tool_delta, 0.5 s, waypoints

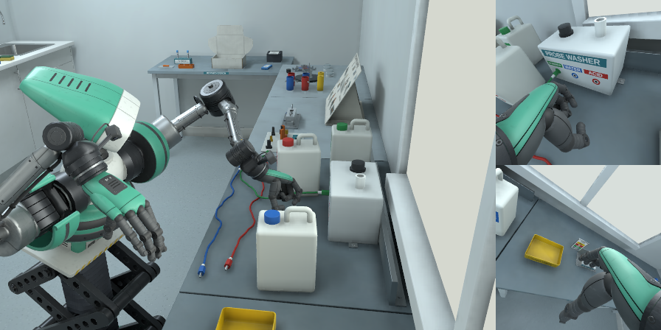R -220 470 713, 0 100 0, 91 0 -42, 96, tips 15 -12 123, 21 106 124, 4 106 125, -13 107 122, -28 104 102. L 101 666 1156, 23 93 -30, -77 -2 -63, 18, tips 17 -24 106, 17 -70 108, 6 -43 74, -10 -40 66, -22 -39 59. Base. Camera 1600, -1 41 91, 100 2 0

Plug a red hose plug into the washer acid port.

R500500499 L492670518472504558501t500501500i500500500m500500500r500500500l500500499 B500500500
